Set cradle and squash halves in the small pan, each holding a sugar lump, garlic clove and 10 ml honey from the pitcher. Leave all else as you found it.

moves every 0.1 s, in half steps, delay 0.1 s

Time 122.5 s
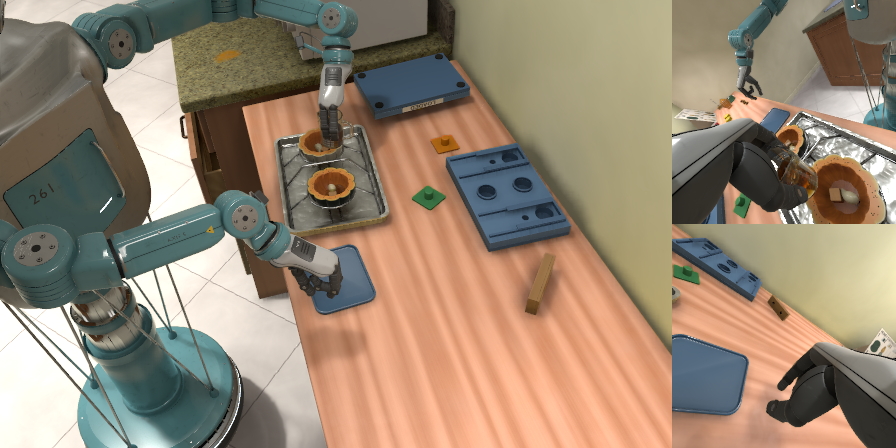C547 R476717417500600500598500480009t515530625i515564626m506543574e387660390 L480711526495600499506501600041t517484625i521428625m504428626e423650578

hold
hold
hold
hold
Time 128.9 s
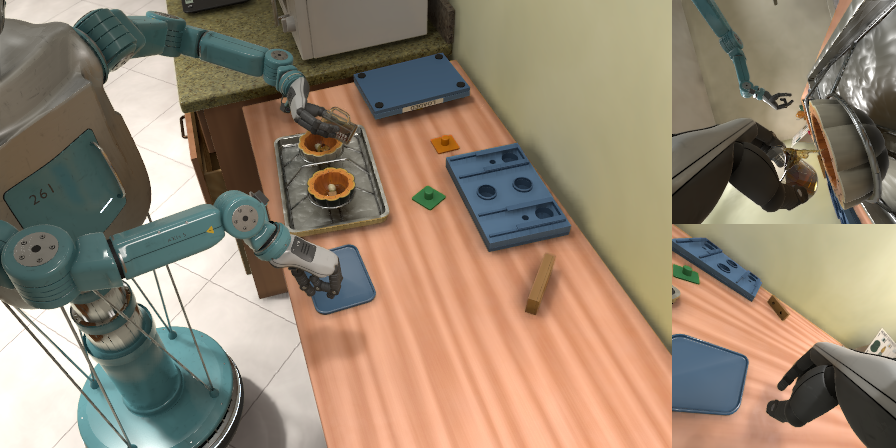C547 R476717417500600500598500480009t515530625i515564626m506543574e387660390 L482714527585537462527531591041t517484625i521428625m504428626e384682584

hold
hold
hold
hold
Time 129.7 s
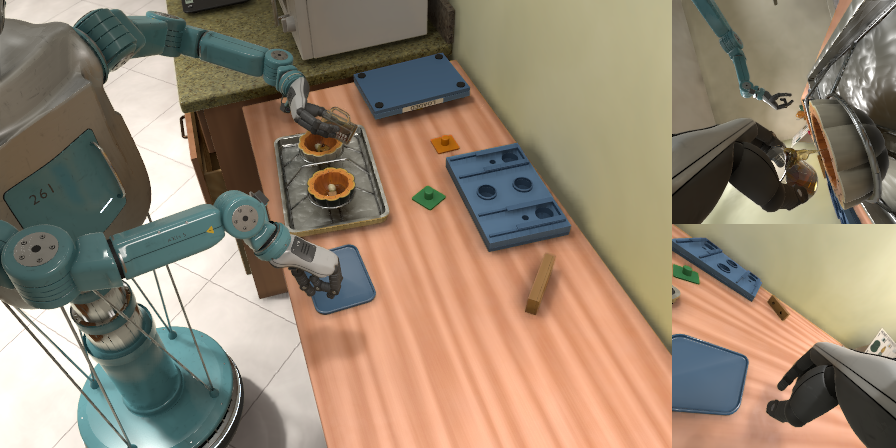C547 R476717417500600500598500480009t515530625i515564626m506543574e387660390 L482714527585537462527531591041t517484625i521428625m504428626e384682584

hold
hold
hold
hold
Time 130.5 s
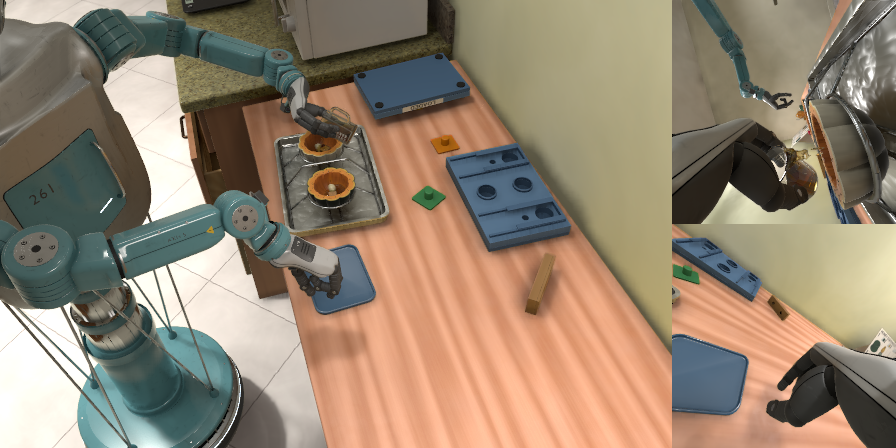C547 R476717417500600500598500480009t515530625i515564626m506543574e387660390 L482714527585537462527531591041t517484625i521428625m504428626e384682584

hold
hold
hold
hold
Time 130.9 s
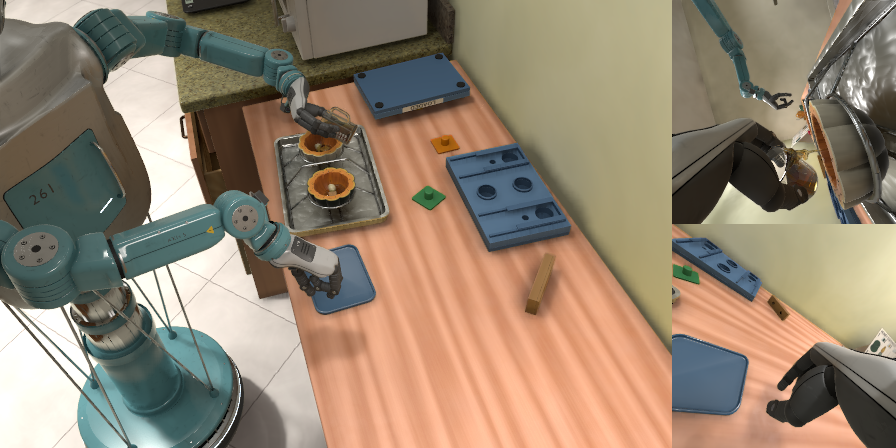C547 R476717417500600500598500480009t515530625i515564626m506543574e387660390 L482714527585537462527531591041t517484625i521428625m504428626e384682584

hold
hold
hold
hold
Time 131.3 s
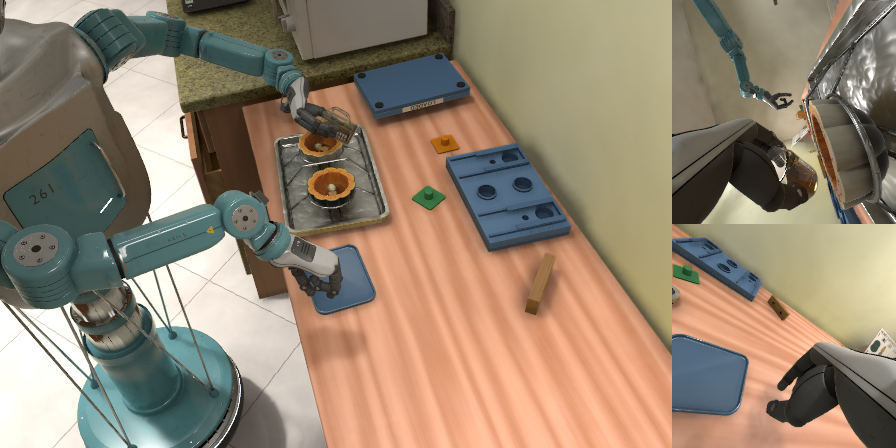C547 R476717417500600500598500480009t515530625i515564626m506543574e387660390 L482714527585537462527531591041t517484625i521428625m504428626e384682584

L501498498500500504500
L501496498503500510500
L503490497509500521500e516468514
L503486497514500531500e525454518
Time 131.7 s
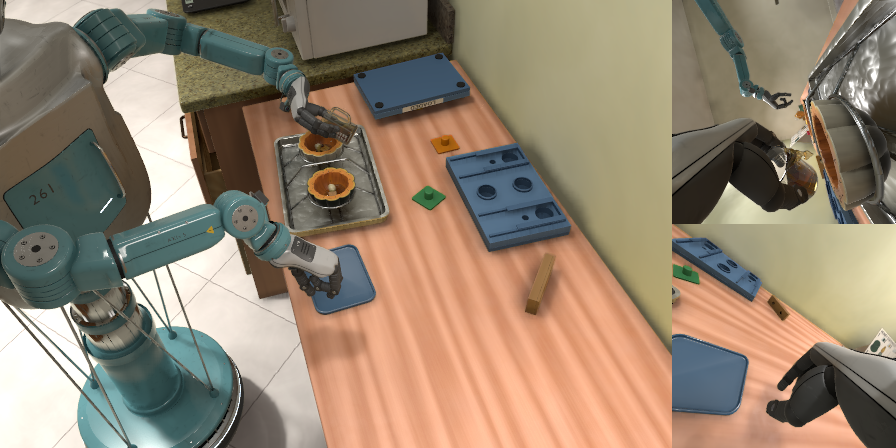C547 R476717417500600500598500480009t515530625i515564626m506543574e387660390 L482714527583541463526530592041t517484625i521428625m504428626e385678586

L505486498515500535500e532446518
L505488498515500535500e543434516
L505488498515500535500e545432512
L503488497514500537500e547434507
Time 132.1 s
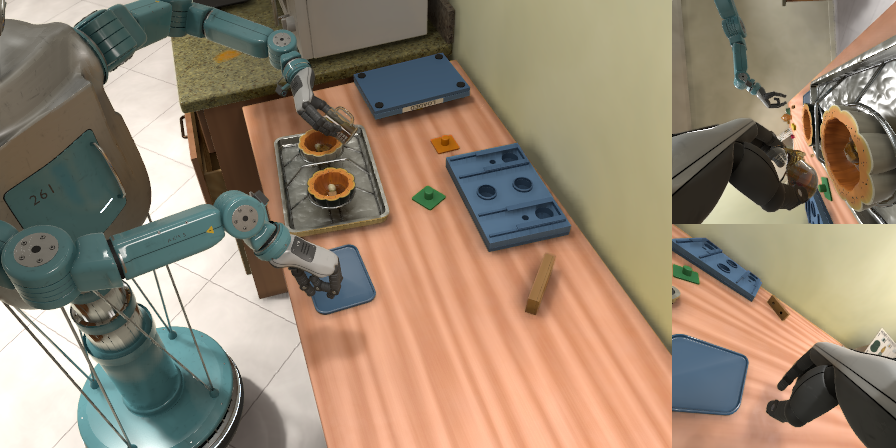C547 R476717417500600500598500480009t515530625i515564626m506543574e387660390 L483712527570564469519526595041t517484625i521428625m504428626e393665589

L503492499514500537500e549436501
L503494499515500535500e548440497
L501494498515500535500
L501494498516500536500
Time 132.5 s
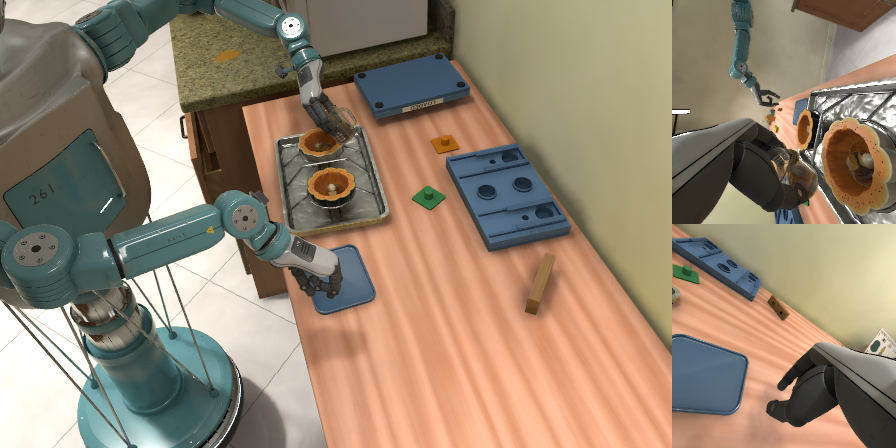C547 R476717417500600500598500480009t515530625i515564626m506543574e387660390 L483712527551583476513520597041t517484625i521428625m504428626e403654588

L500494500516498536500
L499492502515498535500
L499492502515500535500
L497494501514500537500
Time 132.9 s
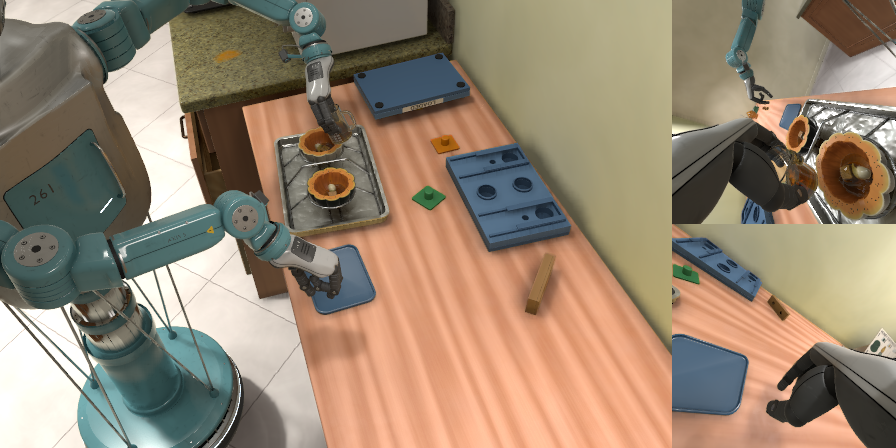C547 R476717417500600500598500480009t515530625i515564626m506543574e387660390 L481711527527595486508512599041t517484625i521428625m504428626e412650585

L497498501514500537500
L497498501515500535500
L497498501513500528500
L498498499510500519500
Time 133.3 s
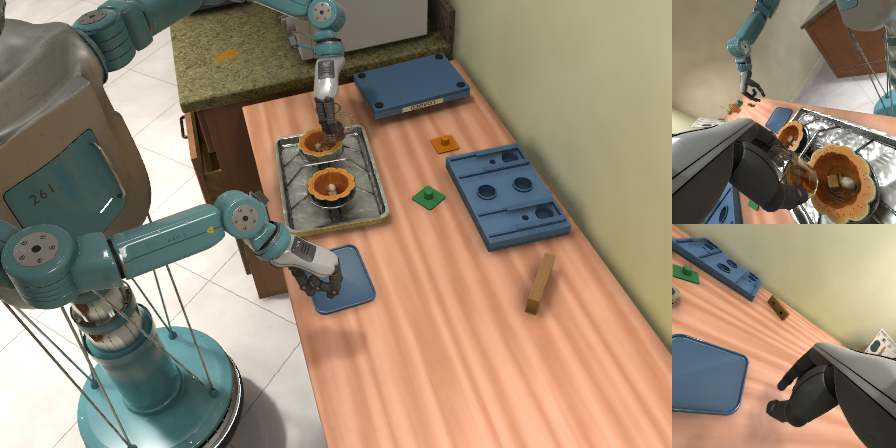C547 R476717417500600500598500480009t515530625i515564626m506543574e387660390 L480711528502600497507503600041t517484625i521428625m504428626e422648580

L498500499505500510500
hold
hold
hold
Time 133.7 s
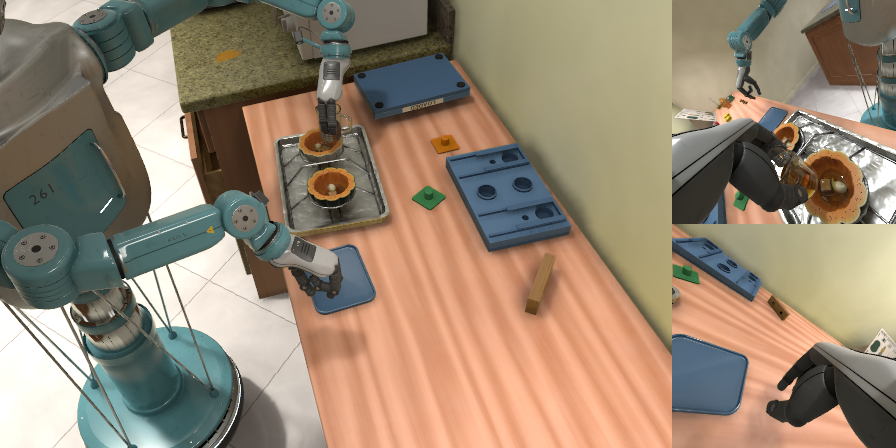C547 R476717417500600500598500480009t515530625i515564626m506543574e387660390 L479711528495600500506501600041t517484625i521428625m504428626e423648578

hold
hold
hold
hold
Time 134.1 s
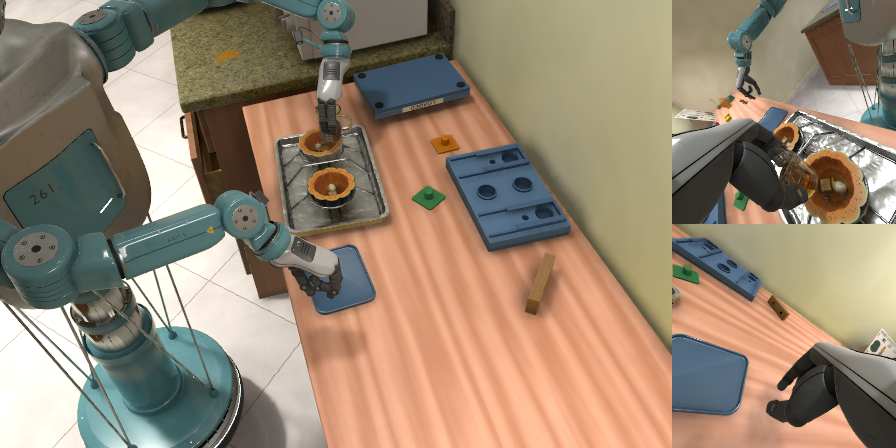C547 R476717417500600500598500480009t515530625i515564626m506543574e387660390 L479711528495600500506501600041t517484625i521428625m504428626e423648578

hold
hold
hold
hold
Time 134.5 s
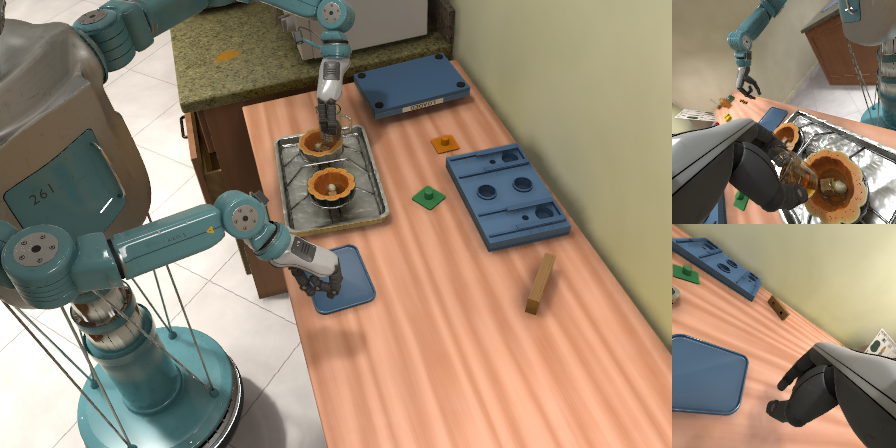C547 R476717417500600500598500480009t515530625i515564626m506543574e387660390 L479711528495600500506501600041t517484625i521428625m504428626e423648578

hold
B501502500
B506508499
B514518496
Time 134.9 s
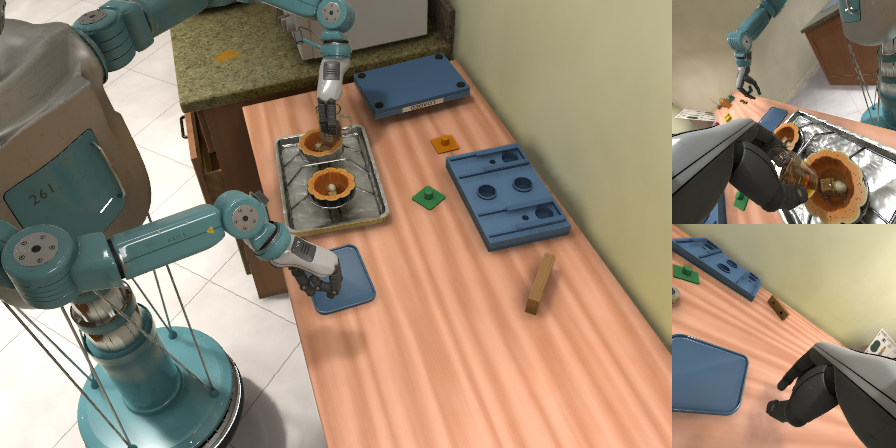C547 R477717417500600500598500480009t515530625i515564626m506543574e388660391 L480711528495600500506501600041t517484625i521428625m504428626e425648579

L504502501 B522529494
B529539493
B534545492
B536548491
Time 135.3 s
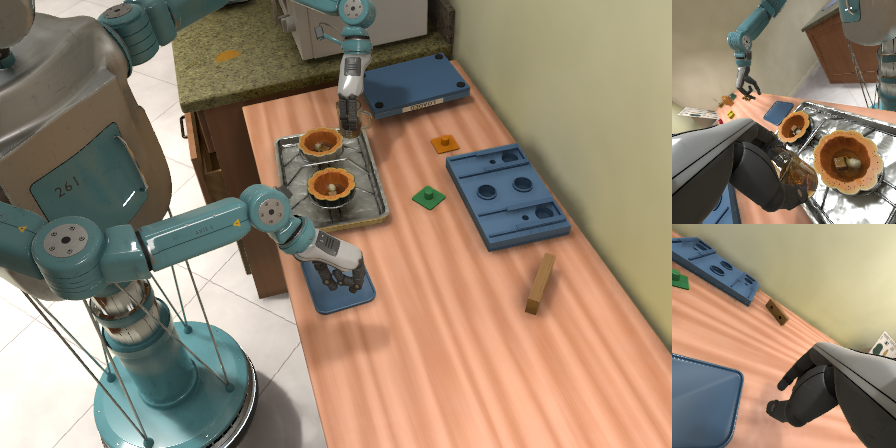C547 R492717421500600500598500479009t515530625i515564626m506543574e404660397 L497711532495600500508501600041t517484625i521428625m504428626e445648584

B536548491
B534545492
B529540493
B523531494
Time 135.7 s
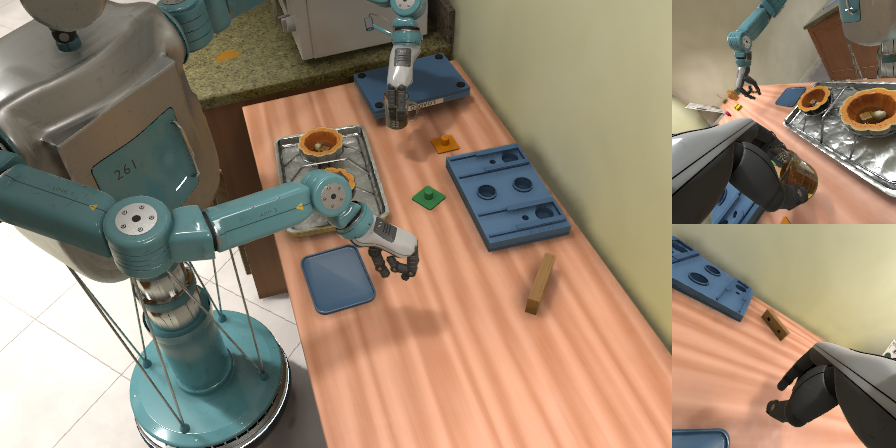C547 R514717426500600500597500476009t515530625i515564626m506543574e425660404 L522711537495600500511501599041t517484625i521428625m504428626e471648591

B516521496
B507509498
hold
hold
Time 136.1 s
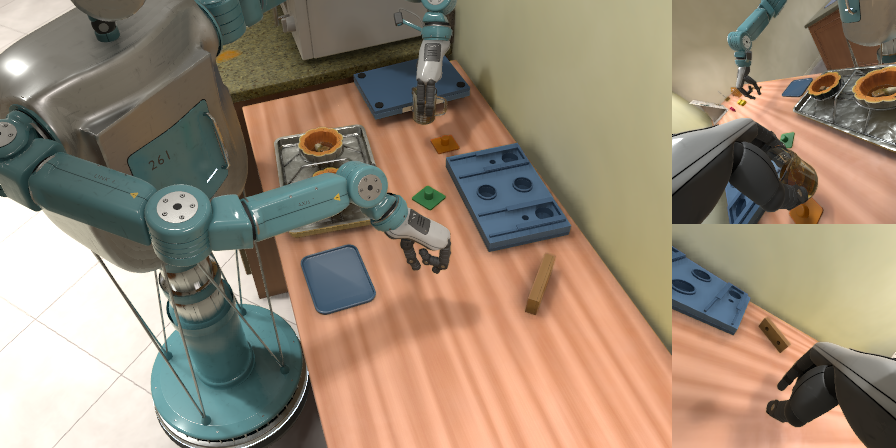C547 R523717428500600500597500475009t515530625i515564626m506543574e431660406 L532711539495600500512501599041t517484625i521428625m504428626e478648592

hold
hold
hold
hold
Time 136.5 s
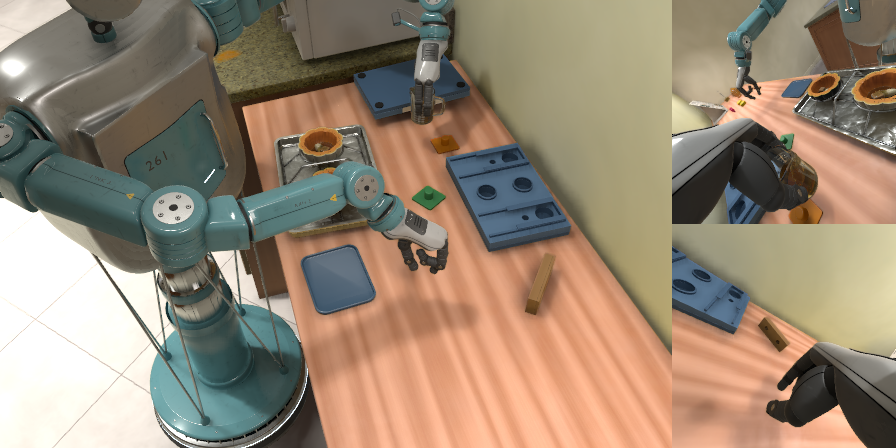C547 R522717428500600500597500475009t515530625i515564626m506543574e431660406 L531711539495600500512501599041t517484625i521428625m504428626e478648592

hold
hold
hold
hold
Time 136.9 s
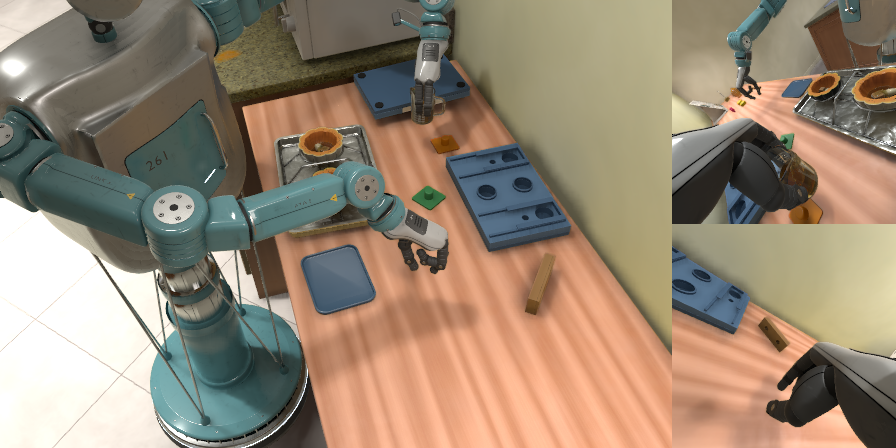C547 R522717428500600500597500475009t515530625i515564626m506543574e431660406 L531711539495600500512501599041t517484625i521428625m504428626e478648592

hold
hold
hold
hold
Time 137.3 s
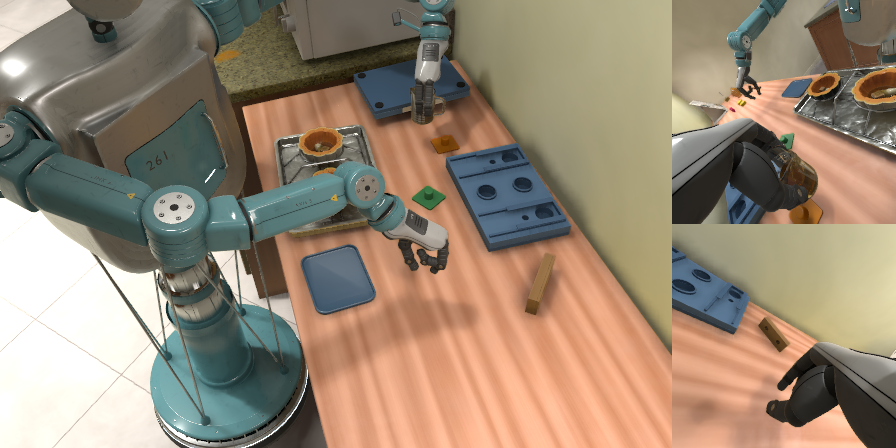C547 R522717428500600500597500475009t515530625i515564626m506543574e431660406 L531711539495600500512501599041t517484625i521428625m504428626e478648592

hold
hold
hold
hold
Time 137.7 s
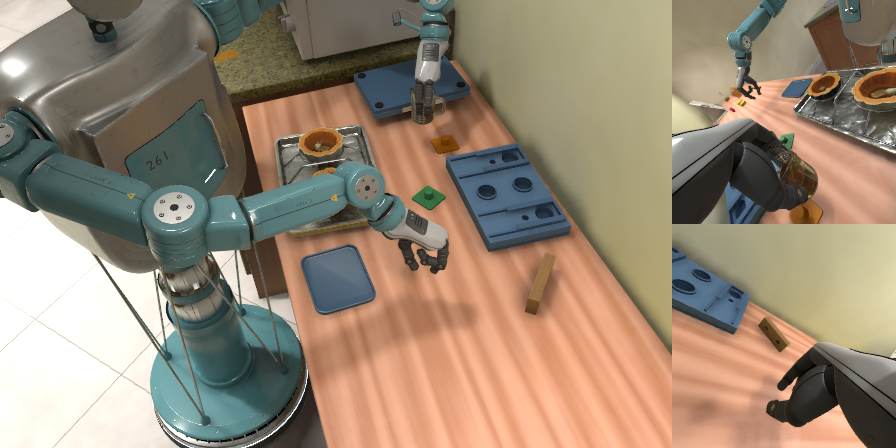C547 R522717428500600500597500475009t515530625i515564626m506543574e431660406 L531711539495600500512501599041t517484625i521428625m504428626e478648592

L508498500500494500500
L519498500500488500500
L534498500500478500500
L544498499500470500500
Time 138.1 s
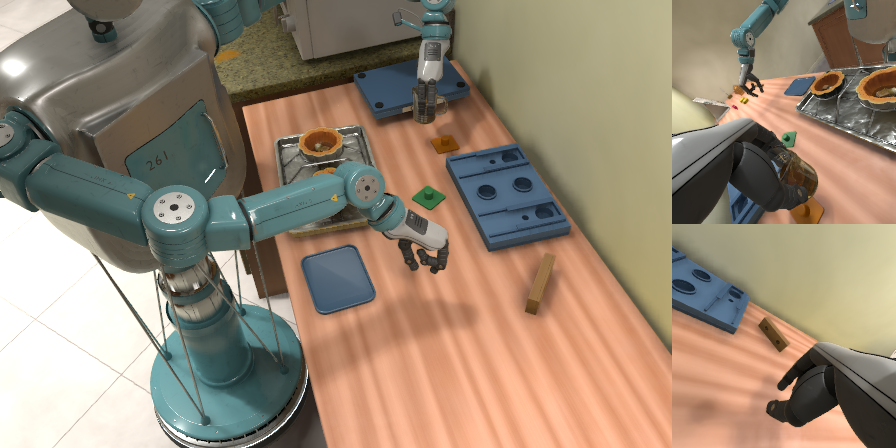C547 R522717428500600500597500475009t515530625i515564626m506543574e431660406 L534711539495600500506501600041t517484625i521428625m504428626e479648591

L552498500500466500500
L554496500500464500500
L556496501500462500500
L556496501500462500500
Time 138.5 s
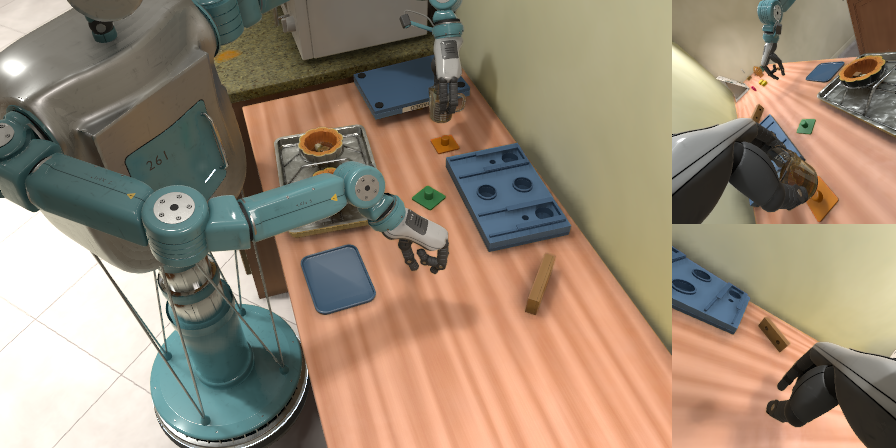C547 R522717428500600500597500475009t515530625i515564626m506543574e431660406 L545710539495600498481501598041t517484625i521428625m504428626e482648589

L557498499501464498500
L557498499501462498500
L557498499500462500500
L556500501500462500500
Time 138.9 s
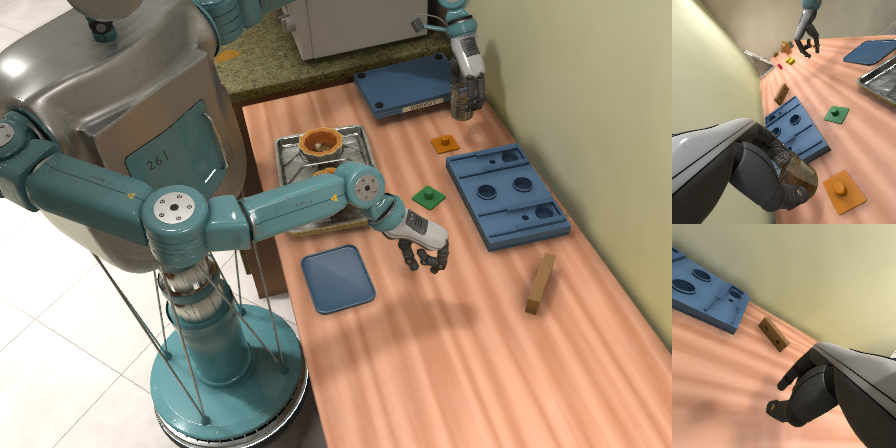C547 R522717428500600500597500475009t515530625i515564626m506543574e431660406 L557710539496600497455501589041t517484625i521428625m504428626e486648585

L554516500502464501500
L548536500503468499500
L535560501501478498500
L521574500501486498500
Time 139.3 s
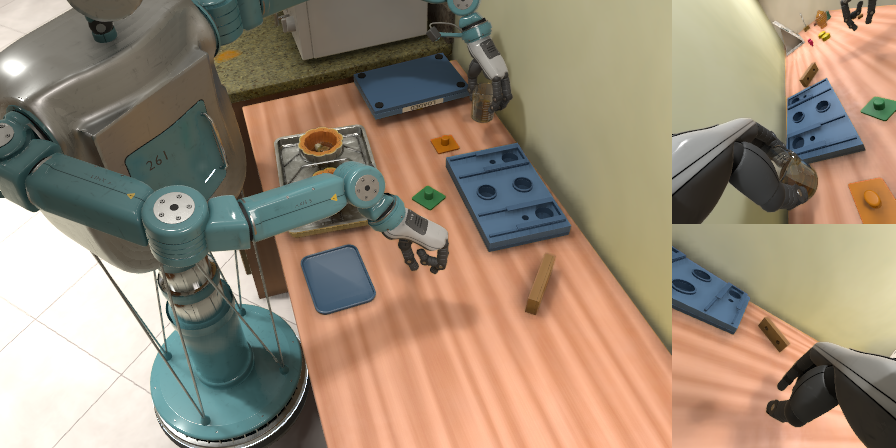C547 R522717428500600500597500475009t515530625i515564626m506543574e431660406 L567715538496600497435500576041t517484625i521428625m504428626e490650579

L508568500500494500500e516516476
L502552501
L500534500
L497524501
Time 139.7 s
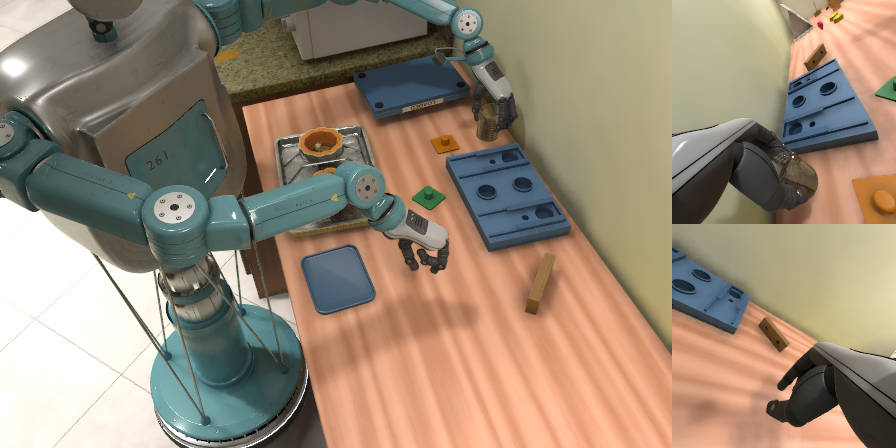C547 R522717428500600500597500475009t515530625i515564626m506543574e431660406 L569728539496600496432500573041t517484625i521428625m504428626e493653575

L500514500
L500508500
L500504500
L500500500
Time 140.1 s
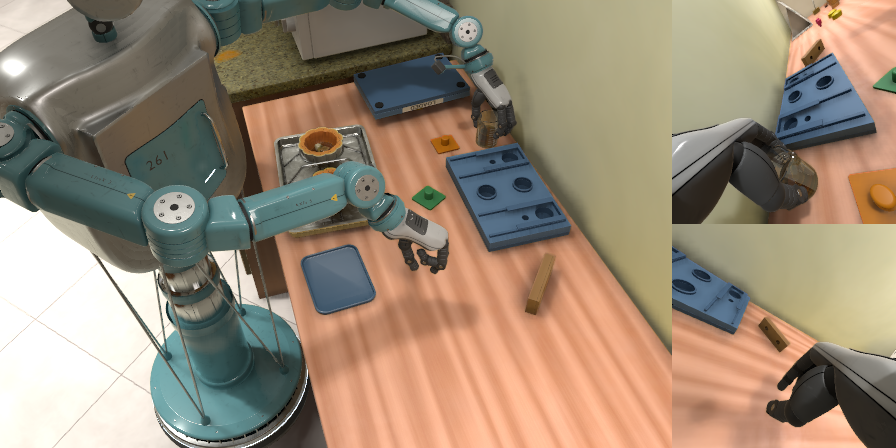C547 R522717428500600500597500475009t515530625i515564626m506543574e431660406 L569731538496600496432500573041t517484625i521428625m504428626e493654574

L500500500
hold
hold
hold
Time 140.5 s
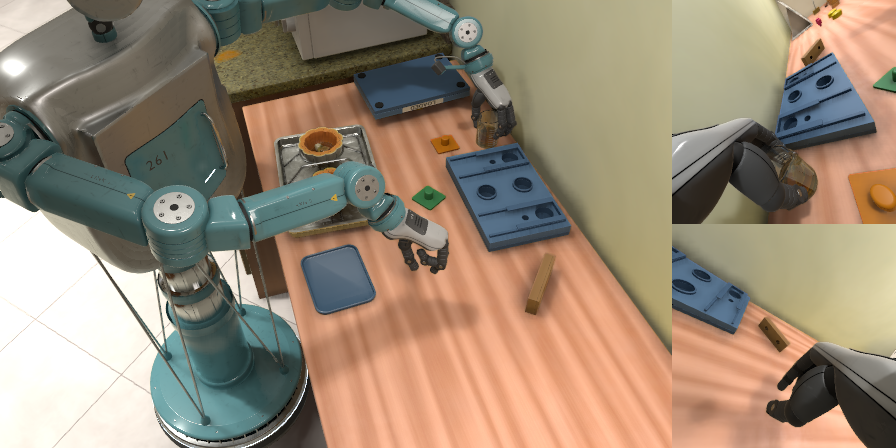C547 R522717428500600500597500475009t515530625i515564626m506543574e431660406 L569731538496600496432500573041t517484625i521428625m504428626e493654574

hold
hold
Lt501473494i500517496m500510497
Lt500492499i500505499m500503499
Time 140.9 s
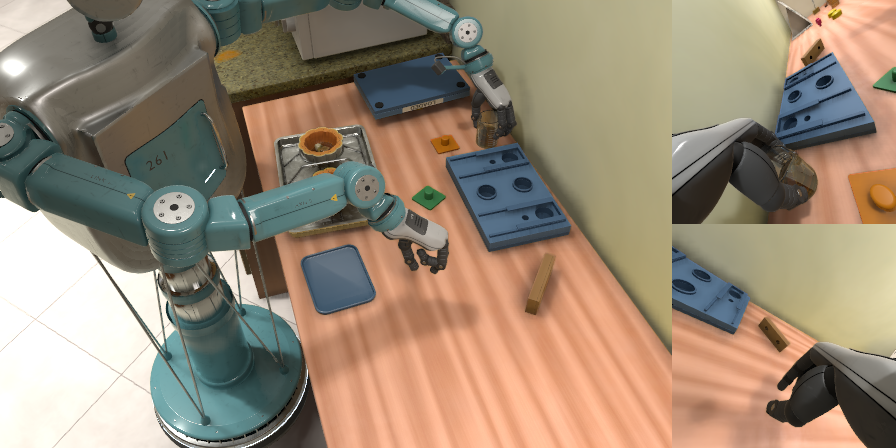C547 R522717428500600500597500475009t515530625i515564626m506543574e431660406 L569731538496600496432500573041t517484625i521428625m504428626e493654574

Lt500501500i500499500m500499500
Lt500501500i499499500m500499500
Lt500501500i500498500m500498500
Lt500501500i500498500m500498500
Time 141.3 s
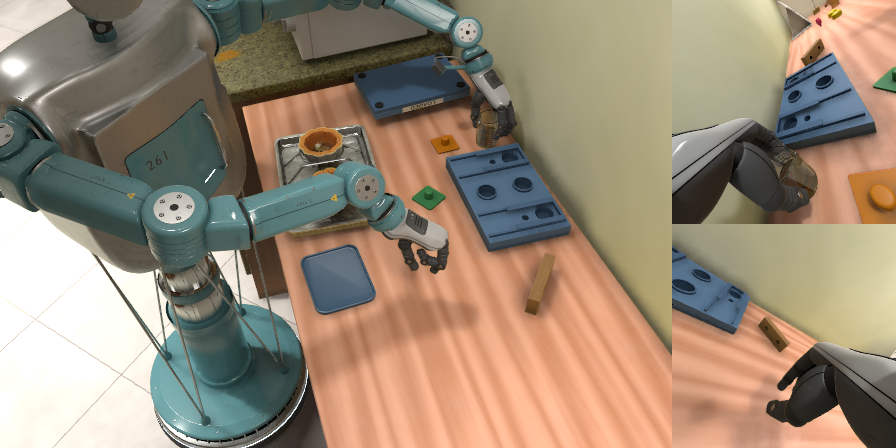C547 R522717428500600500597500475009t515530625i515564626m506543574e431660406 L569731538496600496432500573046t517487625i521426626m504426626e493654574

Lt500504500i500494500m500492500
Lt499508500i500489500m500488500
Li500489500m500489500
Lt499504499m500493499
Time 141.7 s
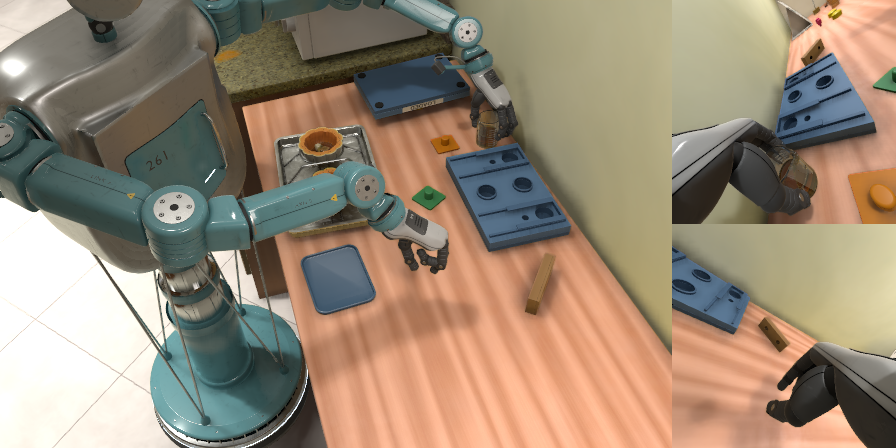C547 R522717428500600500597500475009t515530625i515564626m506543574e431660406 L569731539496600496432500573060t516492625i521418626m504417626e493654574

hold
Lt499499500
hold
hold
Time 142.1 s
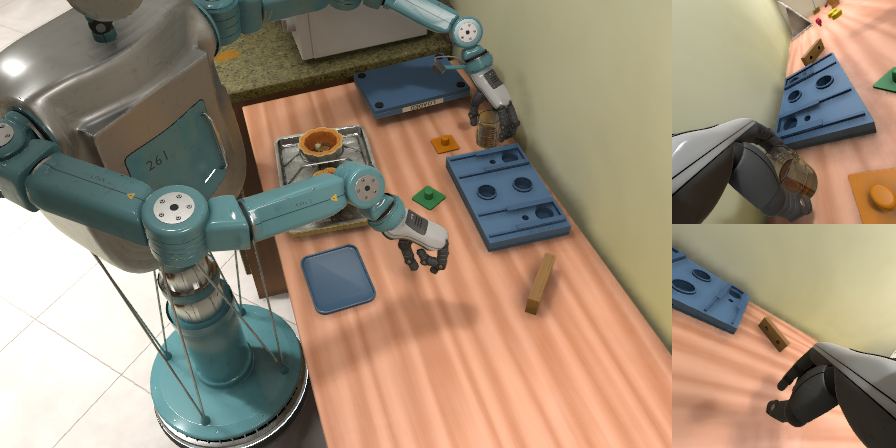C547 R522717428500600500597500475009t515530625i515564626m506543574e431660406 L569731538496600496432500573067t515494624i521413626m504412625e493654574

hold
hold
hold
hold
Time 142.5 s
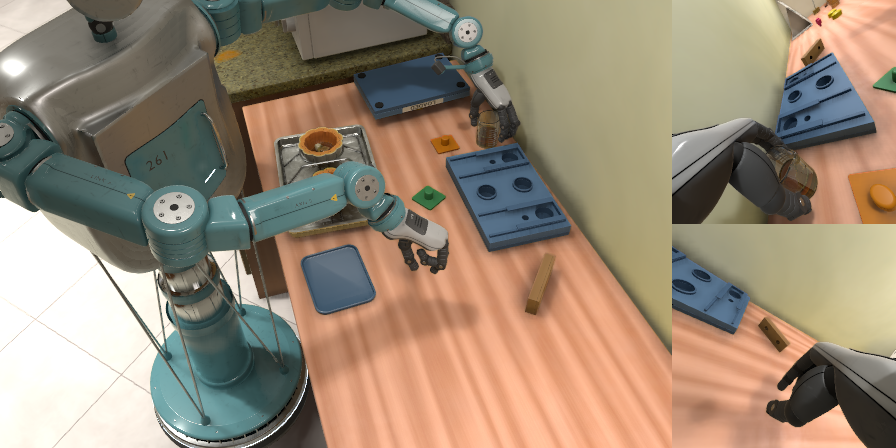C547 R522717428500600500597500475009t515530625i515564626m506543574e431660406 L569731538496600496432500573066t515494625i521413626m504412625e493654574

hold
L500486500
L502470501
L501448503
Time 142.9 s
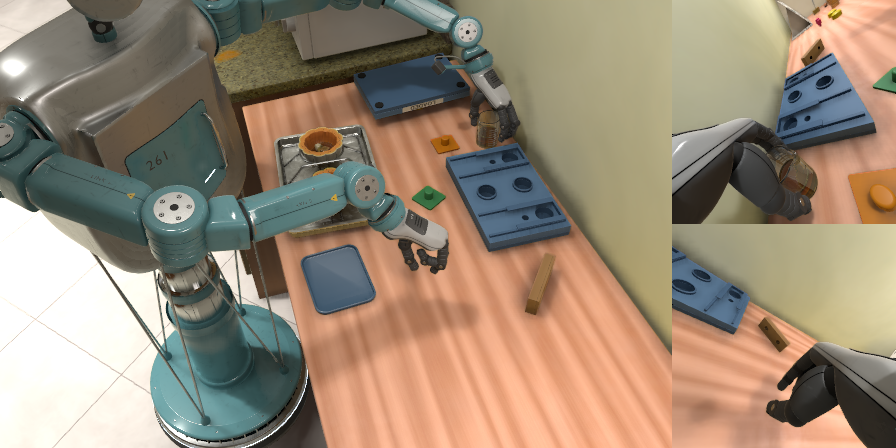C547 R522717428500600500597500475009t515530625i515564626m506543574e431660406 L569729538496600496432500573066t515494625i521413626m504412625e493653575

L501430503
L503420503
L503418503
L503420503
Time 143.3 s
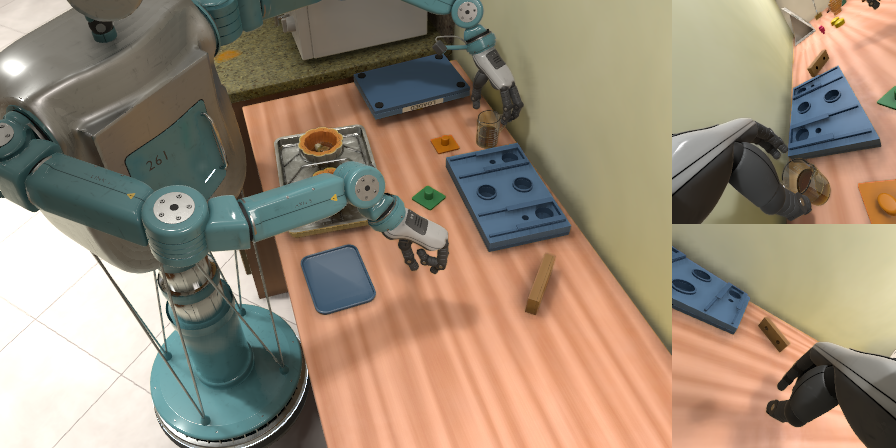C547 R522717428500600500597500475009t515530625i515564626m506543574e431660406 L570715539496600496432500573066t515494625i521413626m504412625e491648579

L503422503
L501438503
L499458502
L500478500
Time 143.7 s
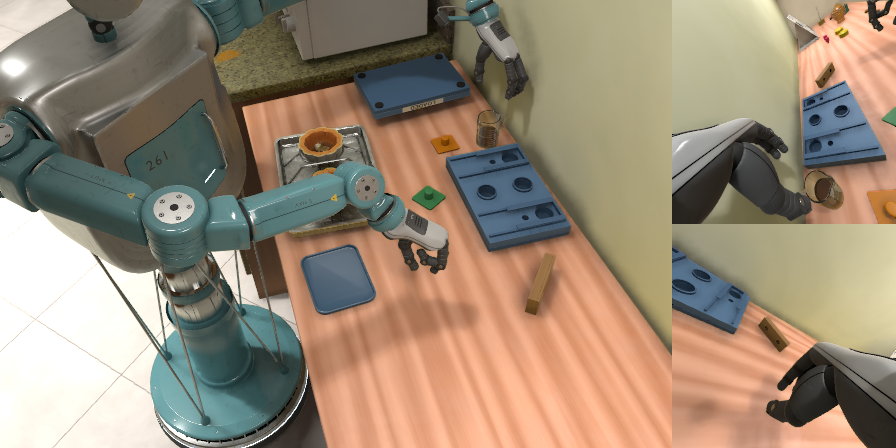C547 R522717428500600500597500475009t515530625i515564626m506543574e431660406 L570701540496600496432500573066t515494625i521413626m504412625e489645580

hold
hold
hold
hold
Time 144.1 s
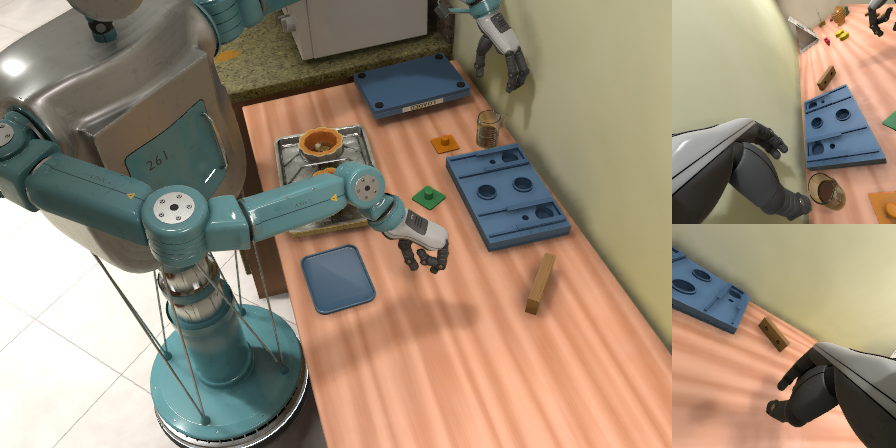C547 R522717428500600500597500475009t515530625i515564626m506543574e431660406 L570699540496600496432500573066t515494625i521413626m504412625e489645580

hold
hold
hold
hold
